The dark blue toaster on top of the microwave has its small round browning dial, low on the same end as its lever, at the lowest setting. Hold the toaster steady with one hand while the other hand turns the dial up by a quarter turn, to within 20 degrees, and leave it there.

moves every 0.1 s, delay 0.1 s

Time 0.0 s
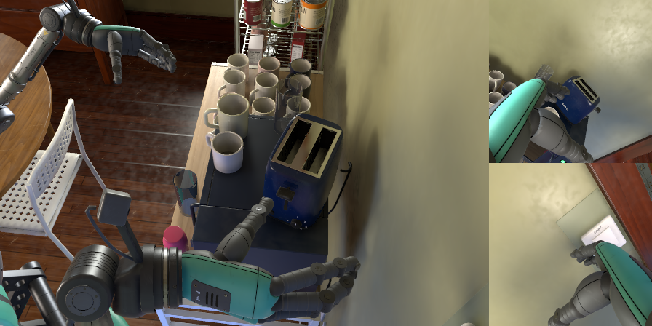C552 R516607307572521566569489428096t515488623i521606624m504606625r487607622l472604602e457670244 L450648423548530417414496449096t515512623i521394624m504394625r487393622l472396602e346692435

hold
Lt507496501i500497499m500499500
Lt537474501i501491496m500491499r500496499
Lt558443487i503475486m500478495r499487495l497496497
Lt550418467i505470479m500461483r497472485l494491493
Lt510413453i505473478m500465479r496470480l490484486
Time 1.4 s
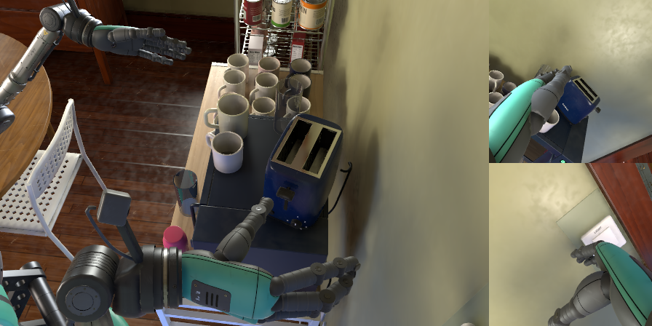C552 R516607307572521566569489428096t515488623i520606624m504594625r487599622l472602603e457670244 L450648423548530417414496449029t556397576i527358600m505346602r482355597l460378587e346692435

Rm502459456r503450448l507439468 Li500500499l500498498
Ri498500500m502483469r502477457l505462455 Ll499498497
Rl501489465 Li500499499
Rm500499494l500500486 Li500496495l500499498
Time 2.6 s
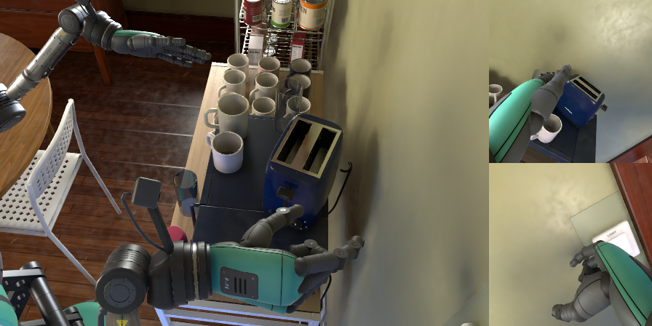C552 R524616314573529563569465436041t515508624i516583625m506544575r490540566l478539560e455676243 L464652417542550424411507455028t555396575i526360601m505346602r482355597l461378587e358685435

R495546524488498494500t500511500i500495500e486522497 L529507485516503500500l499498498
R492547524490498495500t500498500e486521498 L529507485516503500500i500497496l499498498
R491547523491498496500t500505499i500492499m500500499r500500499l501500499e486519498 L529507486517503500500
R491548523491499496500t500501500i500498500e487515498 L529508486517503500500
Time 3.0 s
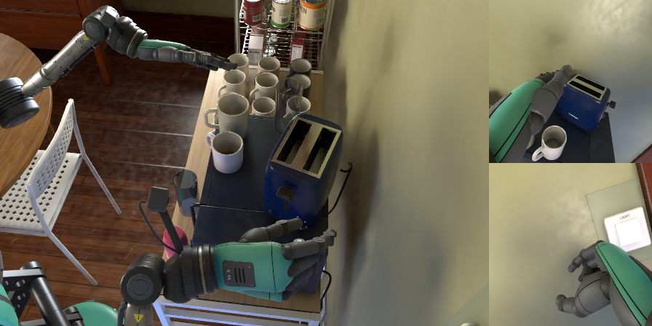C552 R521636324573533559567448446029t515516624i516575625m506544575r490540566l478539560e448685242 L476656411538568437409517463028t555396575i527360601m505346602r482355597l460376584e369679433

R491547522492499496500t500504500e488513499 L528508486517504500500l500501501
R491547522493499497500t500507499i500494499e491512500 L527509486517504500500
R491548522493498497500t501515497i501484497m500500497r500500497l500500498e492513503 L526510486516503500500
R492548522493498497500t500502500i500499500m500500501r500500501l500500501e492515506 L526510486516503500500
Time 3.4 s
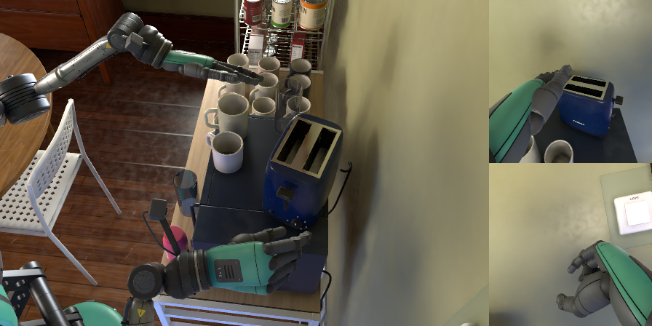C552 R517657334574536556564439454018t515523624i516569625m506544573r490540565l479539559e444690243 L488661406535582454407525475028t555396575i526360601m505346602r482355597l460377585e379673428

R492547523493499497500t499495501i499508501r500500501l500500501e494516509 L525510486517503500500e518482490
R493547523493499497500m500500502e494517512 L524511487517504500500e514478493
R494547523493499497500e493519514 L523512488516504500500e513478493
R497547524493499497500e494519516 L522513488516503500500e513480491
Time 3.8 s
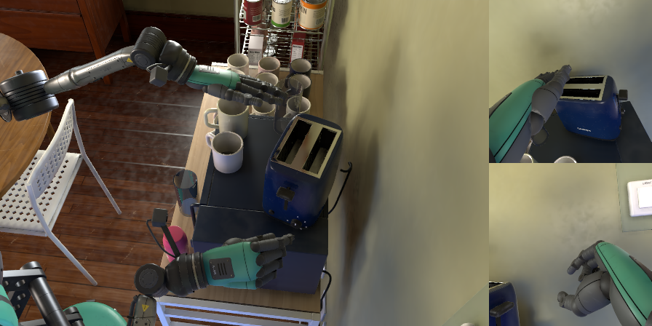C552 R514678343575538553562431462022t515522624i515573625m506544574r490540566l479539560e441698248 L499666401532591474405530487028t555396575i526360601m505346602r482355597l460377585e386664424

R500546526493498497500e495519519 L520514488517503500500e513482489
R504542524494499497500e496517520 L517514489515504500500e511484490
R507534521496499498500 L514513491513503500500e508486491
R510525517497499499500 L511513494509502500500e507490492
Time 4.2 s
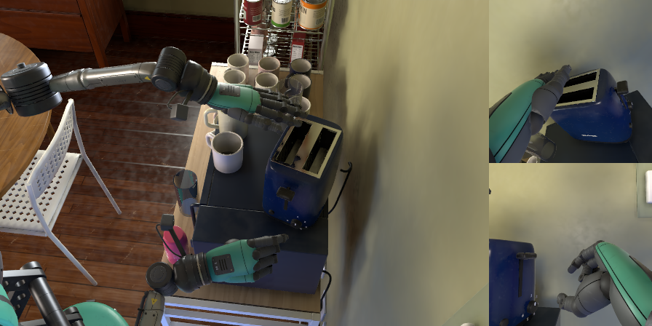C552 R515698354576540551559425470023t515521624i515573625m506544574r490540566l479539560e440706257 L508672397531595494405531499028t555396575i526360601m505346602r482355597l460377585e391656419

R511516513 L508513496e505499493
R508508508 L505509498501500499500
L502505498
R500500500
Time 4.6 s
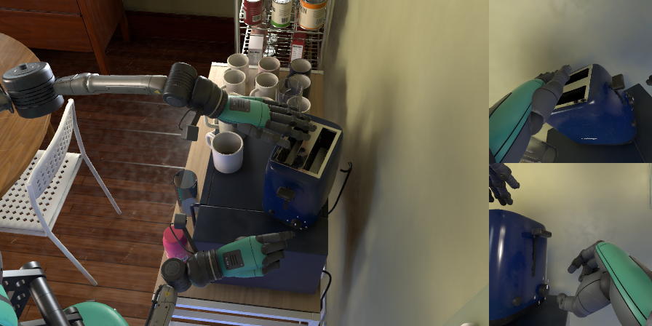C552 R519704359576540550559424472023t515521624i515573625m506544574r490540566l479539560e440707261 L511677396531595500405531502028t555396575i526360601m505346602r482355597l460377585e393656417

hold
hold
hold
L500501500
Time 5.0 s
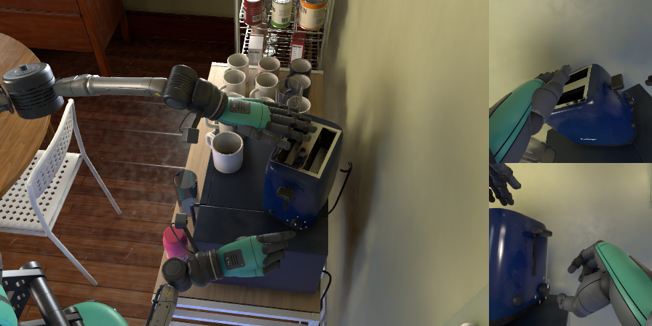C552 R519704359576540550559424472023t515521624i515573625m506544574r490540566l479539560e440707261 L511677396531595500405531502028t555396575i526360601m505346602r482355597l460377585e393656417

L500508499
L501514497
L501518497
L501518497
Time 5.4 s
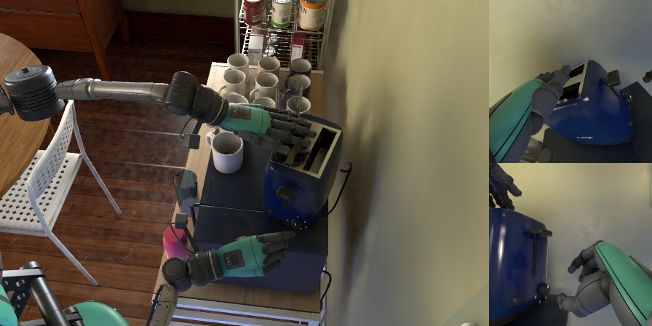C552 R519704359576540550559424472023t515521624i515573625m506544574r490540566l479539560e440707261 L511683395531595499405531502028t555396575i526360601m505346602r482355597l460377585e393659417

L500517498
L499514499
L498510500
L499509500i501498498
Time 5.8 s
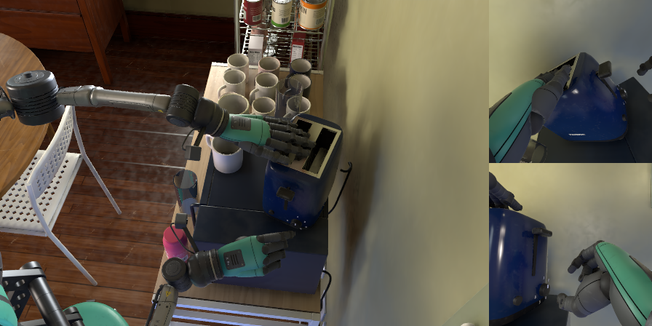C552 R518704359576540551559424472023t515521624i515573625m506544574r490540566l479539560e440707261 L511688394532595499405532502030t555396575i526357598m505345601r482355597l460377585e392662418

L500508500i501499498
Li501500499m499502503r500501501
Li501503502m499503504
L500505500i501504503r500502502
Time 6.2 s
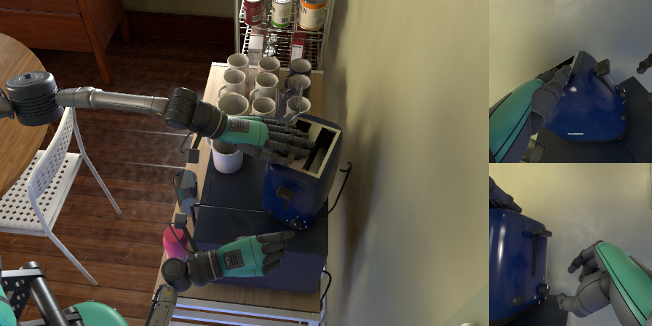C552 R518704359576540550559424472023t515521624i515573625m506544574r490540566l479539560e440707261 L511689394534594499406534502031t555396575i526356596m504345600r482354596l460377585e391662418

Li501501499m500502502r500502502
Li502501498r500502502
R502501501 L500506500m500503503
R505506503 L500507500m500505505r500502503
R508510506 L499507500i501499497m500506506
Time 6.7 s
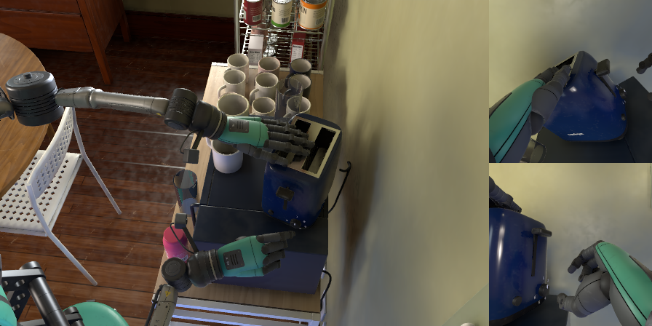C552 R519704359576540550559424472023t515521624i515573625m506544574r490540566l479539560e440708262 L511689394534594499406534502031t555396575i527356594m504344599r482354595l460377585e391663418

R510511509 L499508500i500501501m500505506r500504504
R511511511 L499508501499500504500i500501502m500505506r501504504
R511509513501501501500 L499508501i500502504r501505505
R510506515 L499508501m501506507r501504505
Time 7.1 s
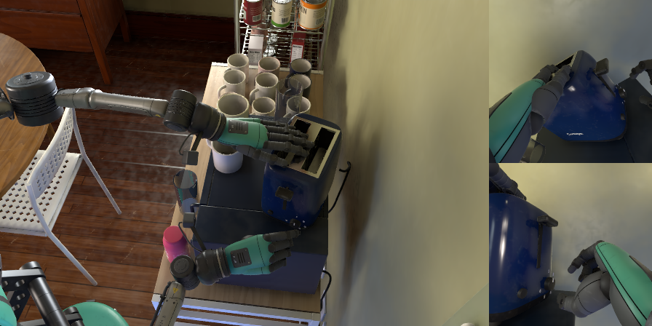C552 R523709363576540550559424471023t515521624i515573625m506544574r490540566l479539560e441710268 L510689394534594499406534502032t555396575i528355593m504343598r482353594l460377585e391663418

R508503513500500500500 L499509501i499502504m501506508
R506501510 Li499503504m501507508
R504500507 L499509500i499503505m501508509r501505507
R503501505 L499510500i499505506m501509511r501506507
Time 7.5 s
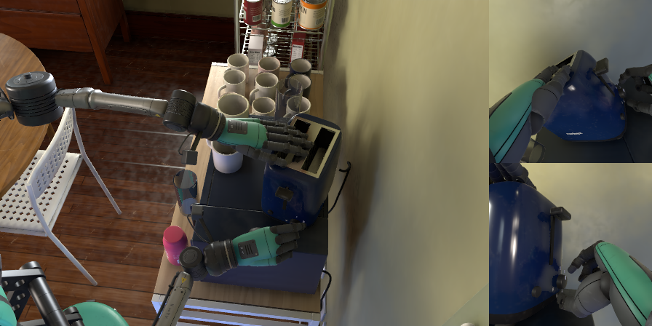C552 R526710368577540550559425471023t515521624i515573625m506544574r490540566l479539560e442711273 L510690394535594499406535502033t555396575i528354593m504343598r482353594l460377585e391663419

Lr501507508
L499510501i499505506m501511512r501508508
Rt501500500 Lm501511512r501507508
Lm501511512r501508508
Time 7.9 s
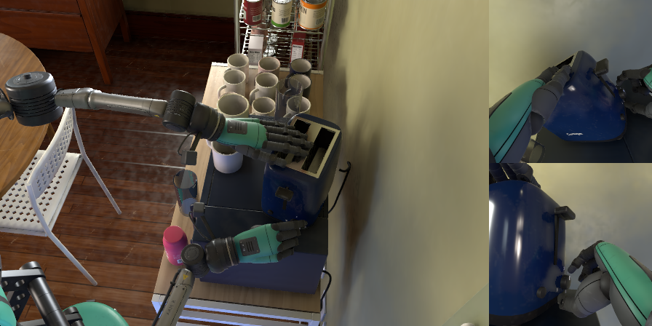C552 R526710369576540550559425471023t514521624i515573625m506544574r490540566l479539560e442711274 L510689394535594499406535502032t555396575i527355595m504344599r482354595l460377585e390663419

Rt502500500 Li499505506m501512512r501508508
Lr502508509
R502500501 Li499506506
R502500502 Lm502512512
Li498505506
Rt502500501 Li498505506m502512512
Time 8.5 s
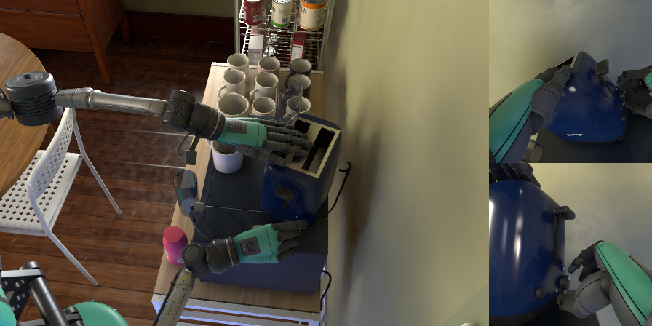C552 R526710369576540550559425471023t514520624i515573625m506544574r490540566l479539560e442711274 L510689394536593499407536502031t555396575i527356596m504345600r482354597l460377585e390663419

hold
L499511501m502513512
Rt502506500i500495500 Li499506506m502513513
Rt501512499i500489500
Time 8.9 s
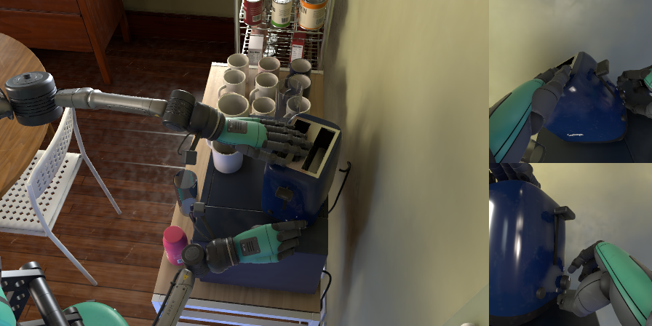C552 R526710369576540550559425471023t514520625i515572625m506544574r490540566l479539560e442711274 L511689394536593499407536502030t555396575i527357597m504346601r482355598l460377585e390663419

Rt501514499i500489500
Rt502513499i501489500
Rt503505499i500497499 Li498505506m501513512
Rt504514495i502487495m500500497r500500498l500500498 L499511501
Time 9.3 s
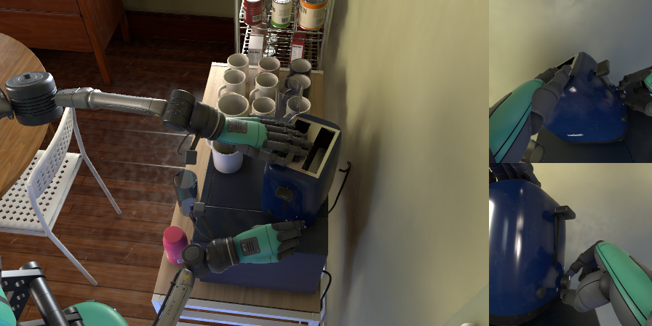C552 R526710369576540550559425471009t512529625i515563626m506543574r490540566l479539560e442711274 L511689394536593499407536502030t555396575i527357597m504346601r482355598l460377585e390663419

Rt506525490i504477490r500500497l501500497 Lm501513513
Rt506528489i505475489m500500497 Li498505505
Rt506528489i505474489m500500497r500500497l501501497 Li498504504r501506506
Rm500500497r500500497
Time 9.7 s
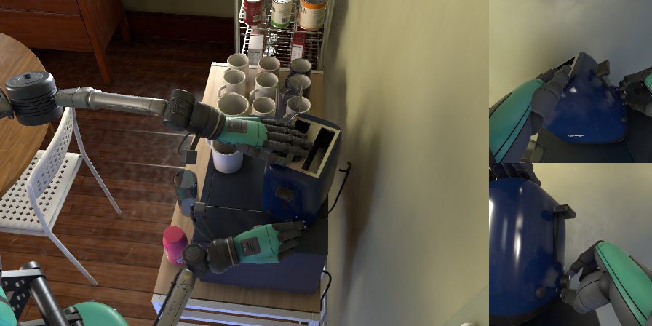C552 R527710369576540550559425471006t512531623i515561624m506544571r490540563l479539556e442711274 L511689394536593499407536502029t555396575i527357598m504347602r482356598l460377585e390663419

Rm500500497l500500498
Rm500500497r500500497l500500498 Lr502506505
hold
R500499502501500503500m500500497r500501497l500501498 Lm502512512r502505505
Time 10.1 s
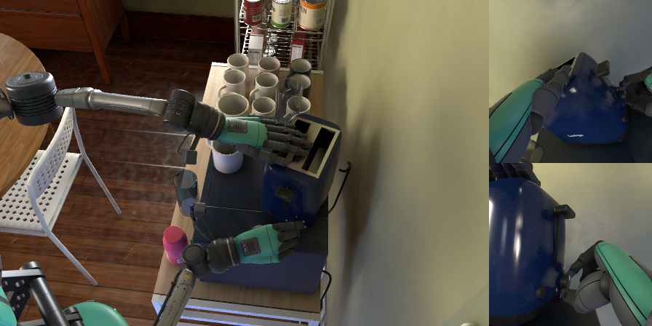C552 R527710369577540550559425471006t512531624i515561625m506544567r490540559l479540554e442711274 L511689394536593499407536502029t555396575i526357598m504347602r482356598l460377585e390663419

R501499502504500508500 Li499503503r502507506
R501499501506500512500m500500497r500501498l500501498
R501499501507499515500e502499499 Lm502512511
R502499501508499517500 Lr501506506
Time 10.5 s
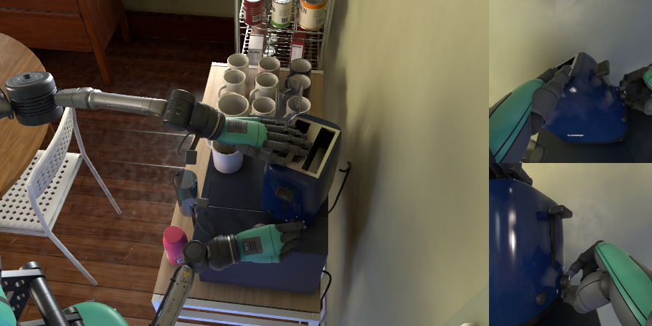C552 R527710369569548554570438465006t511531623i515561625m506544564r490541557l478541552e442711274 L511689394536593499407536502030t555396575i527357597m504347602r483357598l460377585e390663419

R502499501508500518500m500501499r500501499l500501499 Lr501505506
R502499501508500518500
R502499501508500517500 Li499503503r500506506
R502499501508500517500t508528489r499502499e505497502 Lr500506506
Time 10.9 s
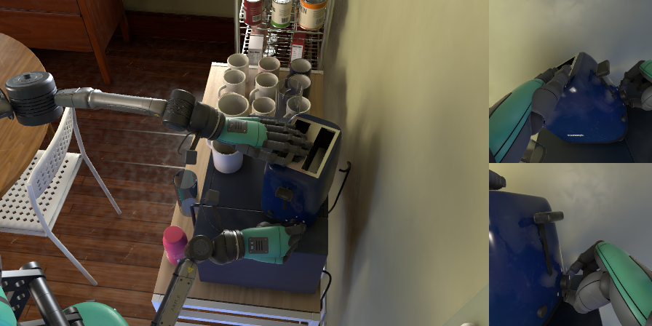C552 R527710369556557560583462459007t511531623i516561624m506545563r490542556l478542551e443711276 L511689394536593499407536502030t555396575i527357597m504347602r483356598l460377585e390663419

R502499501508500517500
R503499500508500517500 Lr500506507
R503499500508499517500
R503499500508500517500 Lr500505506
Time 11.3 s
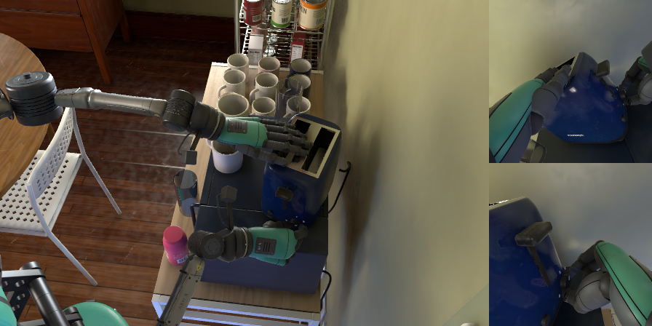C552 R527710369541561568589489456007t511531624i516561624m506545563r490543555l478542551e445710277 L511689394536593499407536502030t555396575i527357597m504347602r483356598l460377585e390663419

R503499500508500517500 Lr500504505
R503499501508500517500e507495504
R503499500508500517500 Lr500504504
R503500500508500517500 Lr500506506
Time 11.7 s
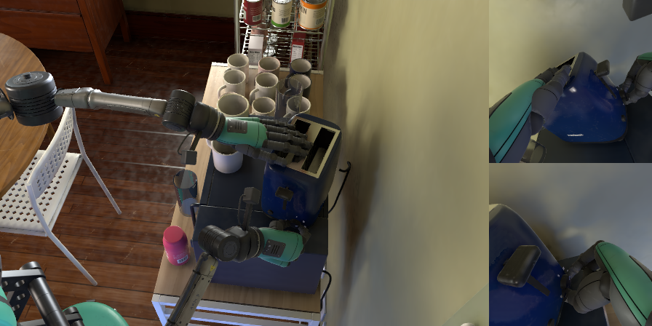C552 R527710369525561575588517456007t511531624i516561624m506545563r490543555l478542551e447708279 L511689394536593499407536502030t555396575i526357597m504347602r483355598l460377585e390663419

R503500500508500517500
R503500500508500517500 Lr500504505
R503500500508500517500 Li500503504r500504504
R503500500508500517500 Lr500503504
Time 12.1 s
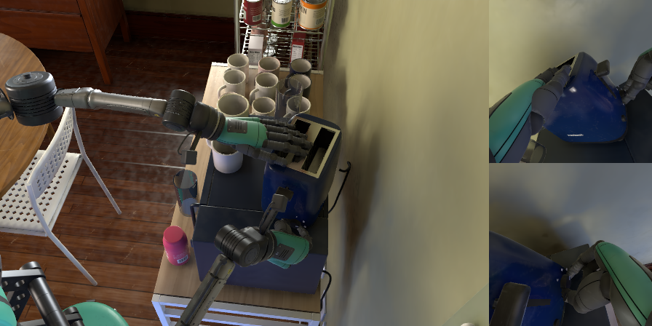C552 R527710369510556582580544460007t511531624i515561625m506545563r490543555l478542551e449707282 L511689394536593499407536502030t555396575i526357597m504346602r483355598l460377585e390663419

R504501500508500517500 Lm502513512r499503503
R504501500508500515500 Li500503503
R503501500507500513500 Li500502503r500505505
R503500500504500509500 Li500502503r500503503
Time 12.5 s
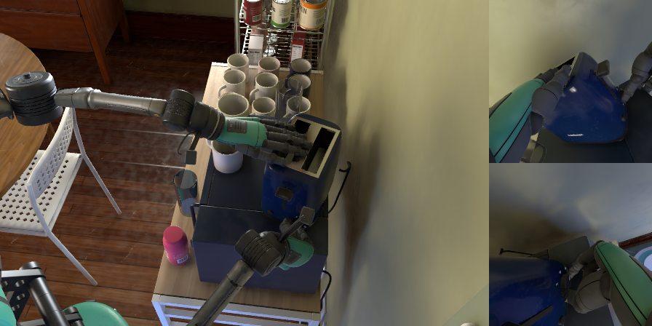C552 R527711369499547588568566467007t511531624i515561625m506545563r490543555l478542551e450706285 L510689394536593499407536502030t555396575i527357597m505347602r483356599l460377585e390663419

Li500502502m502512512
Lm502512512r499503502
R502500501500500500500t509528489 Lr499503502
Rt508527490i504476490 Lr499503501
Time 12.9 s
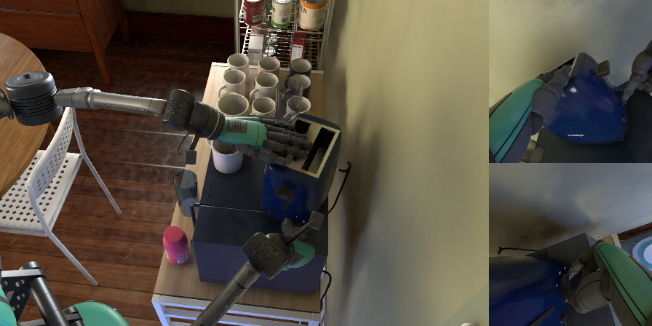C552 R527711369497545589565568467007t511531624i515561625m506545563r490543555l478542551e450706286 L511688394536593499407536502029t555396575i527358598m505347603r483356599l460377585e390663419

Rt504513496i502488496 Lm501512511r499502501
Rt499500500i498500500 Li500501500r499502500
R504498502t497499500i493501500 Li500501500m502512511r500502500
R502500501t500498500i498501500 Li500501500
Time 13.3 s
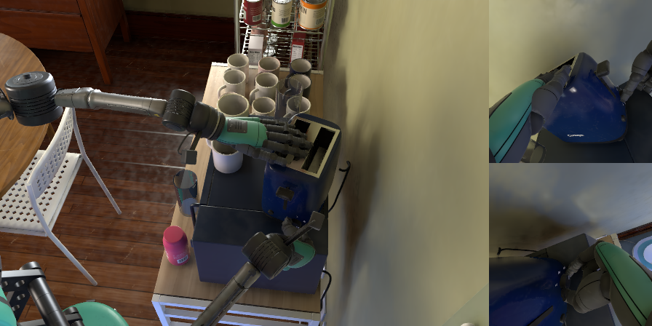C552 R527710369497545589565568467009t511530624i516564625m506545563r490543555l478542551e451706286 L511689394536593499407536502029t555396575i526357598m504347602r482356597l460377585e390663419

Rt500498499i499501499 Li500501500r500501501
Rt501497499i500502499 Li500501500r500497497
Rt502491500i500509500m500500502r500499502l500499501 Li500501499r500501502
Rt503486501i500516500m500498507r500498506l501498505 Li500501499r500499499
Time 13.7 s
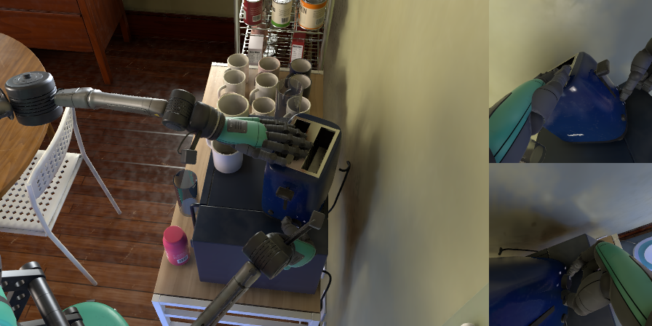C552 R527710369497545589565568468015t512526623i515568625m506545563r490543556l478542551e451706286 L510689394536593499407536502030t555396575i527356597m505346601r482355595l460377585e390663419

Rt503483501i500518500m500499508r500498504l500498504 Li500499497r501501502
Rt503484500i500512500m500499507r500499507l501498506 Li500499496m501513513r500498499
Rt503487500m500500505r500499505 Li500498496
Rt503491500r500499505l501500504 Li500498495r500501502
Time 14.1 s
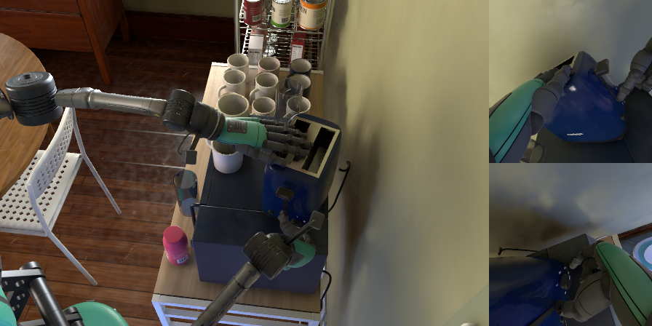C552 R527710369497545589566568468041t514507624i515583625m506543572r490541564l478539557e451706286 L510689394535594499406535502032t555396575i527355594m505345600r482353594l460377585e390663419

Ri499503500r500500502l501500502 Li500500498m501515515r501503504
Rr500500501 Li500502503r501504505
Rt501500500m500500501 Li500500502m501516516r501504505
Rt501502500i499504500 Li500500502
